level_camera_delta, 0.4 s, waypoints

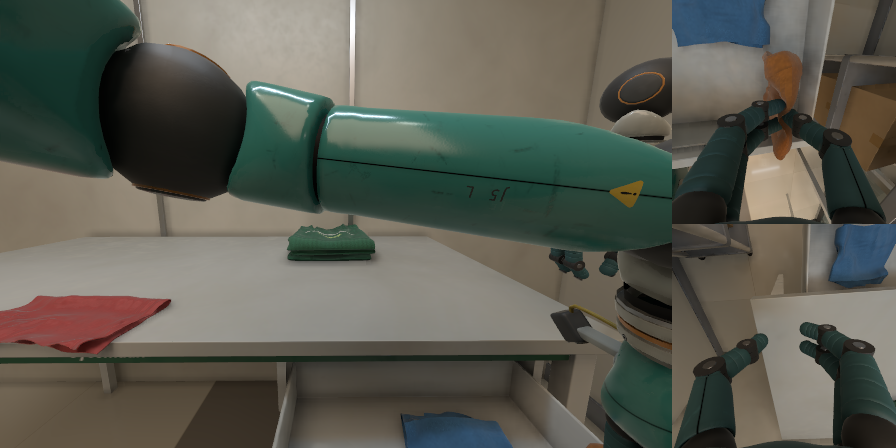R 386 113 326, 0 99 10, -100 0 1, 35, tips 0 -27 146, 12 25 147, -12 25 147. L 248 234 118, 25 97 0, 97 -25 -1, 0, tips 0 7 146, 12 -7 147, -12 -7 146. Base. Head 0 9. Camera 1021, 0 15 99, 100 0 0

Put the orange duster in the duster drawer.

R500500500500500500501t500501500i500500500m500500500 L467524500500500492500t500474484i500523488m500519490 E499500
